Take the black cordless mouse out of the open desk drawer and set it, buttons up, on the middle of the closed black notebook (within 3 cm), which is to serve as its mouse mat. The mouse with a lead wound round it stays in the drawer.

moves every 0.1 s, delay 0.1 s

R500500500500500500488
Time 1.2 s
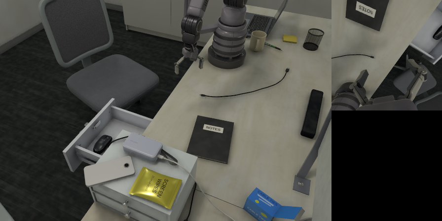C544 R522665475500600500406500466092

R506501499500501501500
R516502496501503502500
R526504493501505502500
R534505492500506503500
R541506491499506503500
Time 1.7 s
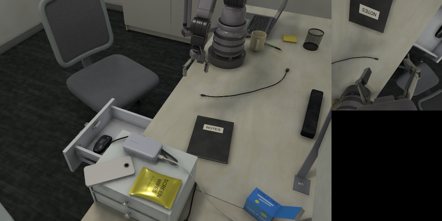C544 R531667473497600501404498471080

R546507491498507503500
R549508491498508504500
R550508491498508503500
R551508492498508503500
R550508492497508503500
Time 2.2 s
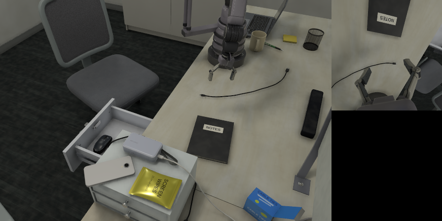C544 R554670468491600499402491484080

R550508493496508503500
R550508494496508503500
R551508495496508502500
R551508496495508502500
R550509497494508502500
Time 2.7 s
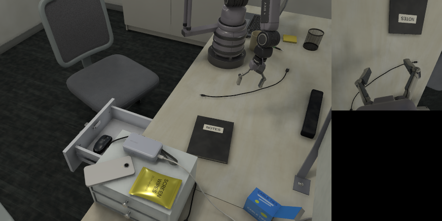C544 R585675464483598493401483501080

R550509497494508501500
R551508498493507500500
R550509500492507500500
R550509500492507500500
R550510501492507500500
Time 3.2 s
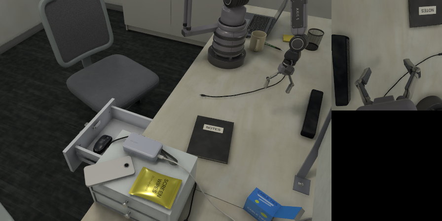C544 R614680462479596483403482517080

R550511503491507499500
R550511504490508499500
R548511505490508500500
R546512505489508500500
R542511505487508500500
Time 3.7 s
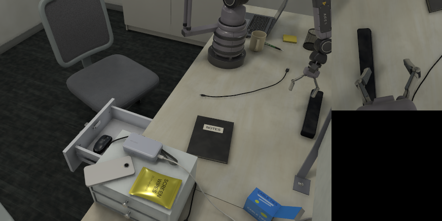C544 R639686464476592470406486531080

R537510505487507499500
R531510504488506498500
R527511503489505498500
R520511503491504499500
R513512502494503499500
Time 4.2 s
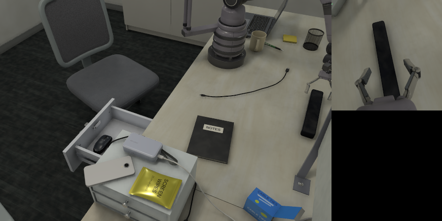C544 R660692466472583452411497546080

R507509501496502499500
R503504501
hold
hold
R498508500
R496515501
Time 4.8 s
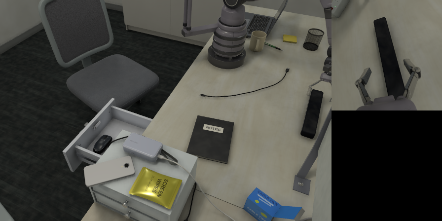C544 R662695467472581448412500548080

R497518501
R498519501
R499517500
R500515500
R500511500
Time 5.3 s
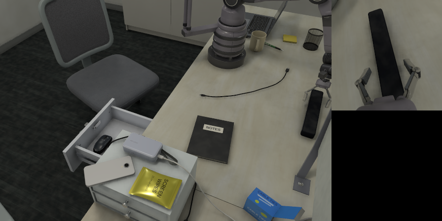C544 R661705467472581448412500548080

R500508500
R500505500
hold
hold
R500499500500500500460
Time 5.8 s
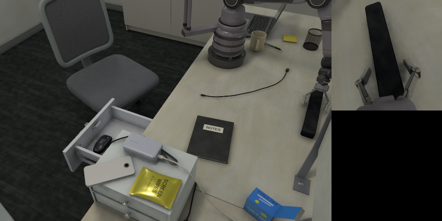C544 R661708467472581448412500548080

R500499500500500500460
R500500500500500500460
R500500500500500500460
R500500500500500500460
hold
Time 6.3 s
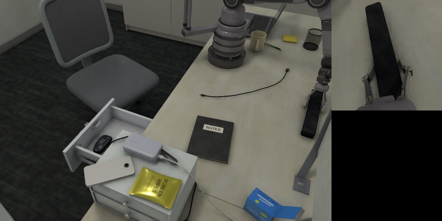C544 R661708467472581448412500548056

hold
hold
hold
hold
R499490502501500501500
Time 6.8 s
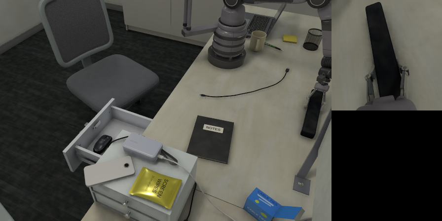C544 R661708467472581448412500548050

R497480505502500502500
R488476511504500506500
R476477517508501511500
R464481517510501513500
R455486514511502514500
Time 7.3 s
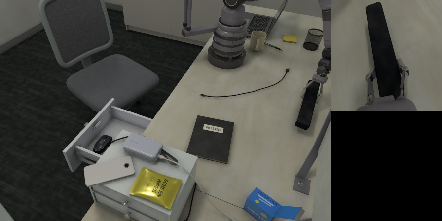C544 R655699472464582455413489548050

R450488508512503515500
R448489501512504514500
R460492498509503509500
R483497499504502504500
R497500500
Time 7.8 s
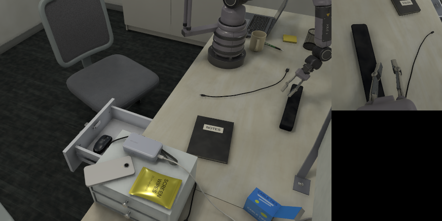C544 R630693475443578475422458546025

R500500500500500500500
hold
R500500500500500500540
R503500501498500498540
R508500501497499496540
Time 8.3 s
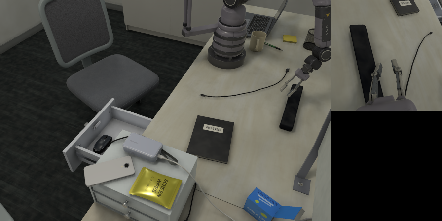C544 R629693475443578475422458546025

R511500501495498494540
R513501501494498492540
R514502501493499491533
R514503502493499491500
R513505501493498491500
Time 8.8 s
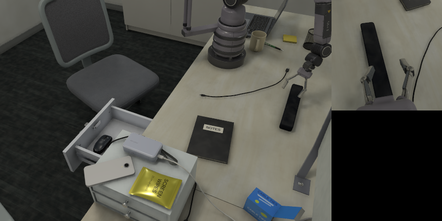C544 R636693476455582464416475548069

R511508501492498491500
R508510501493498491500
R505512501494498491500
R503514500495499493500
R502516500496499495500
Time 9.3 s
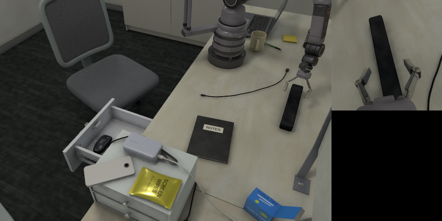C544 R641699476470582452412496547080

R501517500
R500517500
R500514500
R500511500
R500506500
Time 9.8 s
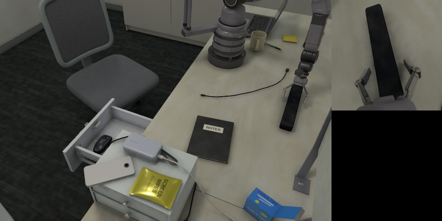C544 R641707476473582449411500546080

hold
hold
R500500500500500500460
R500500500500500500460
R500500500500500500460
R500500500500500500460
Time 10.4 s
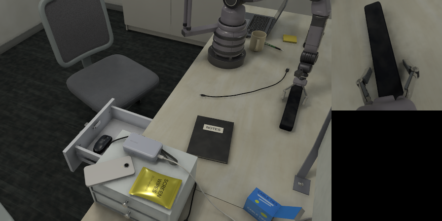C544 R641708476473582449411500546074

R500500500500500500460
R500500500500500500463
hold
hold
hold
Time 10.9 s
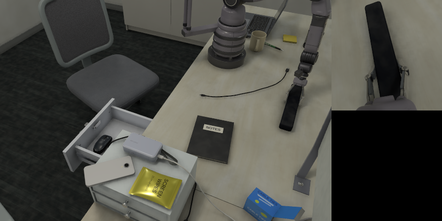C544 R641708476474582449411500546050

hold
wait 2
R498492499
R496483497500501501500
R491476494500501503500
R484473493500501505500
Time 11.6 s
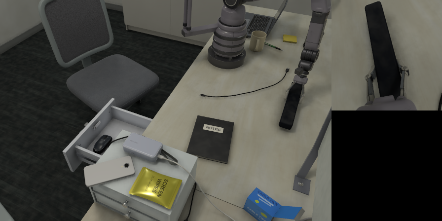C544 R640705476473582450411499546050

R474473490501502507500
R465475488502503509500
R458477487503503511500
R454479486503503512500
R453481486504503512500
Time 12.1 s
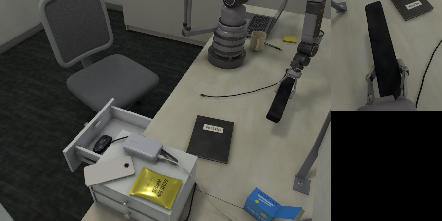C544 R624691470459579454415485550050

R452482486505503512500
R451483487505503511500
R452483487505503511500
R452484487506503511500
R452483486506503510500
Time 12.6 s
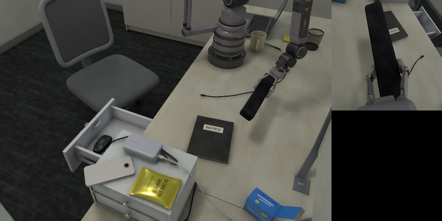C544 R597682463441573465423462551050

R452483486506503509500
R452483487506503509500
R452483488505503509500
R452482488505503509500
R452482489506503509500
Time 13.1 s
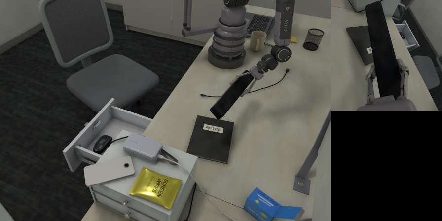C544 R569673456427565478435443550050

R452482490506503509500
R451482491505503508500
R451482492505503508500
R451482493506503508500
R451482494506503508500
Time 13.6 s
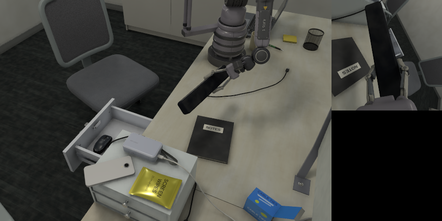C544 R542663451417555490447428545050

R451483495506503508500
R450484497506503508500
R450485499507503508500
R450487499508502507500
R449490500509502507500
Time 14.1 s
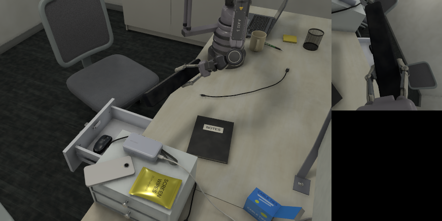C544 R514654450410543502461416538050

R448492502510501508500
R448496503512500507500
R449500504513500506500
R451506504515498506500
R454511504517496505500
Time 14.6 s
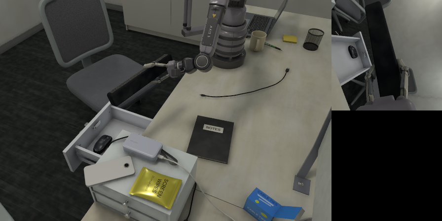C544 R485651451406530513472406518050

R459515505517496504500
R464518504517495503500
R469521504518494502500
R473523504518494501500
R476524504517494501500
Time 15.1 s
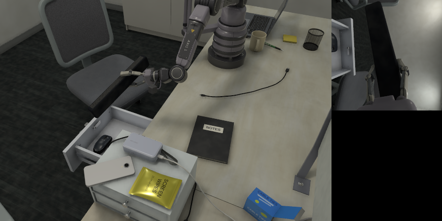C544 R461661455403520513478405479050

R479524504517494501500
R481525505517494500500
R483525504517494500500
R484525505516494500500
R486525505516494500500
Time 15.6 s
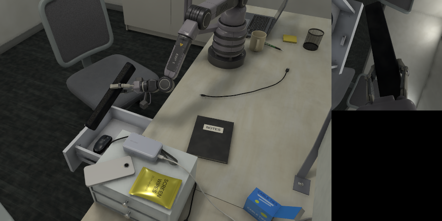C544 R449675457402516508482417447050

R487523506515494500500
R489521505513495500500
R491520505512495500500
R493519505511496500500
R494517504509496500500
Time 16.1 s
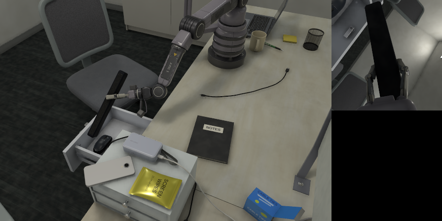C544 R443688460401516502488435425050

R494516504508497500500
R495516504506498500500
R497514503504498500500
R498507501
R499502500
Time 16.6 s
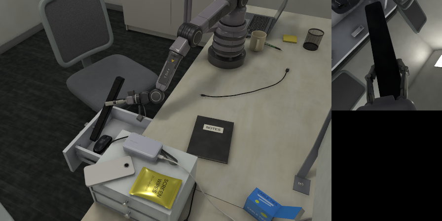C544 R440696462401517500491445417050

hold
hold
R494502503
R489507506
R488511507
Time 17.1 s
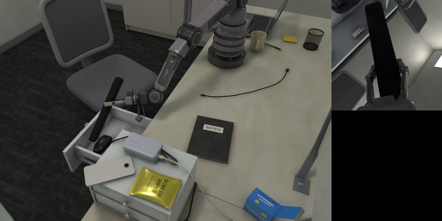C544 R438698463401517500491445417050

R490514505499500501500
R494515503
R497513501
R498509500
R500507500
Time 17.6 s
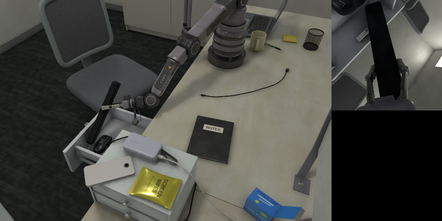C544 R434705465401516500491444417050

R502504498500499500500
R504501494501498499500
R506500491502498498500
R508500490502497497500
R510499488502496497500
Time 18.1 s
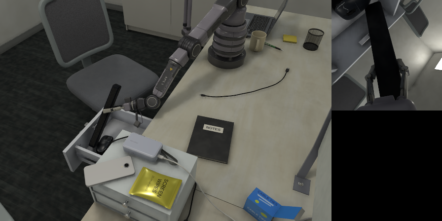C544 R436707462402519498492447416050

R512498486503496498500
R514498486503496498500
R514497489503496498500
R514497491503496498500
R513497493503497499500
